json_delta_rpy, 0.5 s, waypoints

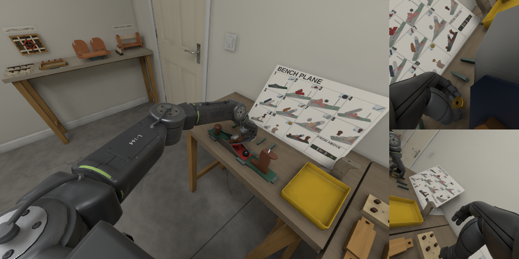R 431 -399 1041, 41 9 -91, 89 19 42, 52, tips 11 7 104, 18 72 105, 3 72 105, -8 31 50, -17 32 45. L 689 54 865, 0 0 -100, -71 71 0, 18, tips 12 -22 104, 20 -53 106, 5 -52 105, -8 -34 51, -17 -33 46. Base. Camera 127 37 1377, 65 35 -67, 47 -88 0

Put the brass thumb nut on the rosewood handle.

{"right": {"position": {"x": 0.2, "y": 0.0, "z": -0.1}, "grip": 0.64, "thumb": {"thumb_x": 0.2, "thumb_y": 0.2, "thumb_z": -0.1}, "ring": {"ring_x": -0.1, "ring_y": 0.0, "ring_z": -0.4}, "little": {"little_x": 1.2, "little_y": -0.1, "little_z": 0.3}}, "left": {"position": {"x": -3.1, "y": -2.6, "z": 40.1}, "rotation": {"roll": -0.4, "pitch": -1.2, "yaw": 1.5}, "grip": 0.04, "thumb": {"thumb_x": 3.0, "thumb_y": -16.0, "thumb_z": -5.0}, "index": {"index_x": -1.5, "index_y": 10.2, "index_z": -3.1}, "middle": {"middle_x": 0.0, "middle_y": 6.0, "middle_z": -2.0}, "ring": {"ring_x": 0.1, "ring_y": -0.9, "ring_z": -3.3}, "little": {"little_x": -0.3, "little_y": -1.0, "little_z": -2.7}}, "base": {"forward": 0.1, "left": 0.0, "turn_left": 0.0}}
